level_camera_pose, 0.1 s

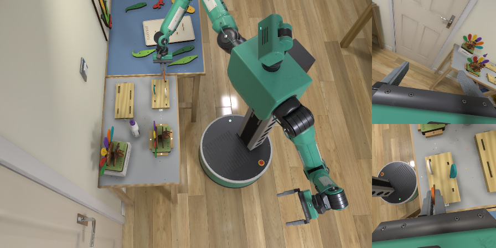R -117 1577 1005, 3 87 -50, -100 1 -4, 5. L 429 1331 177, -88 45 -14, -25 -19 95, 110. Base. Camera 1734, 1 92 39, 100 -1 0
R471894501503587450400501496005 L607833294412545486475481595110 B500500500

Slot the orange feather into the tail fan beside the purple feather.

R468887491503580440400501496000
